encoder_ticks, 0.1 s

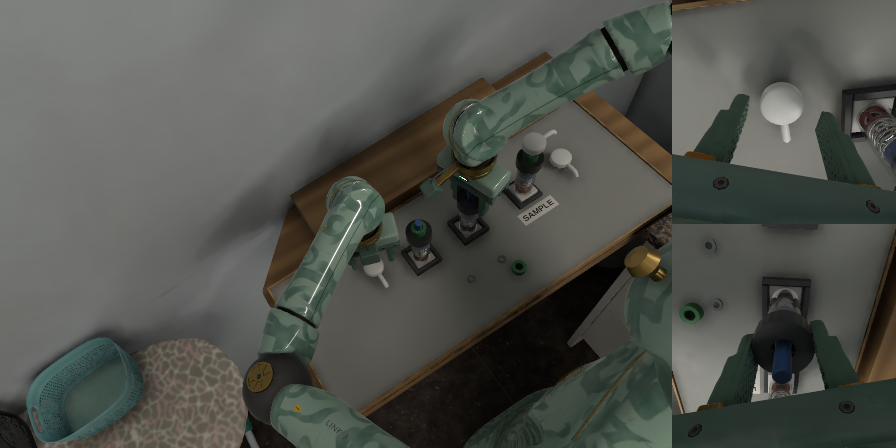R joints 114 13 -125 92 130 -71 162, 470 -61 130, 0 0 -100, 96 27 0, 44. L joints 75 28 -80 87 107 -109 -108, 503 137 71, 0 0 -100, -34 -94 0, 58. Torso joints 378. Base. Camera 113 248 978, 48 -9 -87, -50 -84 -19
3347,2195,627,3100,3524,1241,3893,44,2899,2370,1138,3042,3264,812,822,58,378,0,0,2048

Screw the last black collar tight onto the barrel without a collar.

3346,2197,629,3102,3519,1245,3889,58,2899,2370,1138,3042,3264,812,822,58,378,0,0,2048
